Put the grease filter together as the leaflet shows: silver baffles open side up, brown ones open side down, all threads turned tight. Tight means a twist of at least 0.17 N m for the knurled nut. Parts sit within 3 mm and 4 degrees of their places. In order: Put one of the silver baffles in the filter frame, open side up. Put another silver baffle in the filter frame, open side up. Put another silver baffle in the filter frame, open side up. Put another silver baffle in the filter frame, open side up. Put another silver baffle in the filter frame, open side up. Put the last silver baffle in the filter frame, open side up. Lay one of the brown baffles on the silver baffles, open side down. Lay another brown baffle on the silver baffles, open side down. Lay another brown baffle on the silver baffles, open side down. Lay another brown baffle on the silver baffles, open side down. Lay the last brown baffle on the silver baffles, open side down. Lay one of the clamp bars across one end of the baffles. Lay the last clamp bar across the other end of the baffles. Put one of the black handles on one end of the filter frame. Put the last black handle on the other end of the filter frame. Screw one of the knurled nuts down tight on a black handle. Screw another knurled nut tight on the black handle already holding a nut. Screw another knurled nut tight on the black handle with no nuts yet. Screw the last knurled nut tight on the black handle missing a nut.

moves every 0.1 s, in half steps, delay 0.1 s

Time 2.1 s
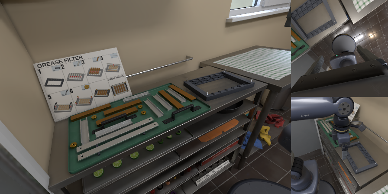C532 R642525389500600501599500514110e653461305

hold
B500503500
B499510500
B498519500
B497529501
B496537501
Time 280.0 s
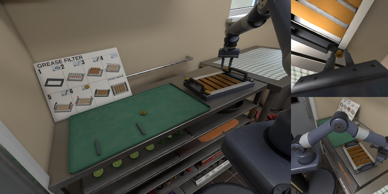C532 R624595464500600500412500548026e612502387

hold
hold
hold
R500498497500548500500
R500498497500594497500
R500498497500606497500
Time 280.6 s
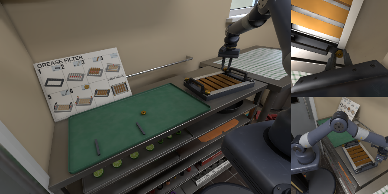C532 R624595464500600500427500568024e612502387

R499498499500608500500
R500498500500608500500
R500498500500608500500
R500498500500610500500
R500498500500612500500
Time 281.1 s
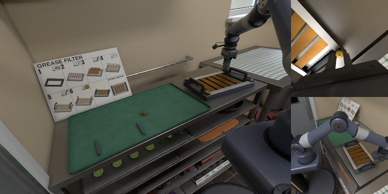C532 R624595464500600500521500598024e612502387

R500498500500610497500
R500498500500610497500
R500498500501610499500
R500498500503610500500
R500498500503608500500
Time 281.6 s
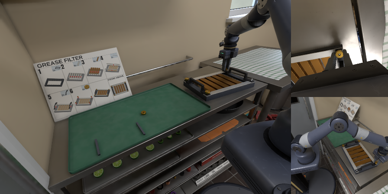C532 R624595464500600499595500530024e612502387

R500498500501610499500
R500498500501608499500
R500498500501610499500
R500498500501612499500
R500498500501610499500
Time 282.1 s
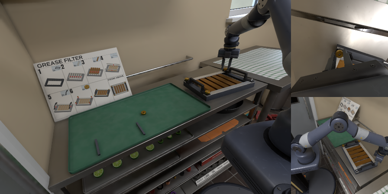C532 R623595464500600500573500432024e612502387

R501498499501608499500
R501498499501612499500
R501498499500610500500
R501498499500610500500
R501498499500610497500
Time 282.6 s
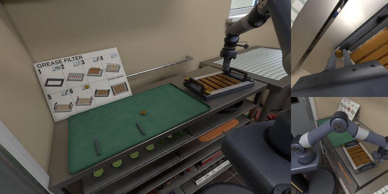C532 R623595464500600500478500403024e612502387

R501498499500608497500
R501498499500610500500
R501498499500600500510
R501498499501564499505
hold
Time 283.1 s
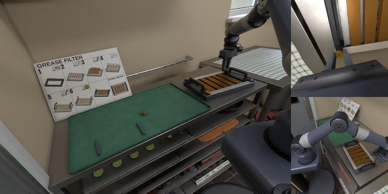C532 R624595464500600500406500466029e612502387

hold
R499498499500492500500
R499498499500454500500
R500498497499412501500
R501498499499394501500
